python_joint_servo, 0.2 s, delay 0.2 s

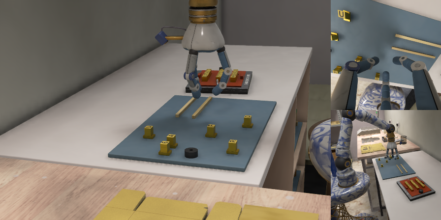R joints -41 16 -29 108 9 58 115, 459 113 86, 1 -1 -100, -29 -96 0, 37, tips 0 -26 147, 23 13 147, -23 14 147. Torso joints 462. Base. Camera 165 1185 395, 32 -90 -31, -94 -33 -3
arm.servo_j([-0.712, 0.285, -0.506, 1.878, 0.153, 1.013, 2.006])
arm.gripper.move(0.037)
arm.move_thumb(0.000, -0.026, 0.147)
arm.move_index(0.023, 0.013, 0.147)
arm.move_middle(-0.023, 0.014, 0.147)
torso.move(0.462)
base.move(0.000, 0.000, 0.000)

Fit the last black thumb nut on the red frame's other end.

arm.servo_j([-0.843, 0.373, -0.372, 1.740, 0.159, 1.057, 2.015])
arm.gripper.move(0.038)
arm.move_thumb(0.000, -0.027, 0.147)
arm.move_index(0.023, 0.014, 0.147)
arm.move_middle(-0.023, 0.013, 0.147)
